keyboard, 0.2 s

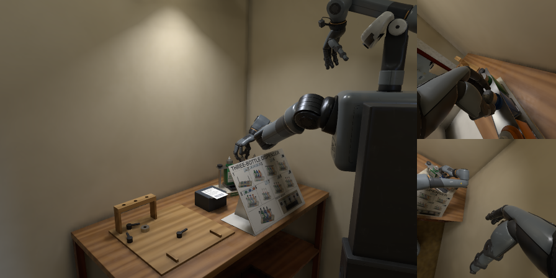R 539 -38 1251, 36 92 -18, -11 23 97, 96, tips 17 -13 122, 29 106 123, 6 107 125, -18 107 121. L 185 464 1549, -1 100 -1, 93 1 36, 30, tips 17 -22 123, 26 -71 125, 6 -68 125, -13 -40 66. Base. Camera 653, 0 23 97, 100 1 0

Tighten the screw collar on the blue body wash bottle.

L> w1 e4 x17 thumb 1 -3 -1 index -1 2 0 middle 0 3 -1 ring 0 0 -2
